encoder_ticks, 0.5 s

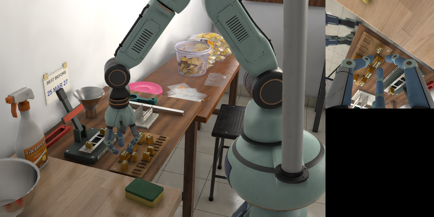R joints -15 22 116 -4 36 27, 404 108 81, -1 -1 -100, 99 -16 -1, 31, tips 0 -24 147, 20 11 147, -20 12 147. Torso joints 285. Base. Camera 105 1131 764, 15 -88 -46, -99 -17 0
1882,2294,3368,2007,2461,2352,31,0,-24,147,20,11,147,-20,12,147,285,0,0,2048

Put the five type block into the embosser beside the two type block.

1860,2311,3391,2007,2419,2407,31,0,-23,147,21,12,147,-20,12,147,285,0,0,2048
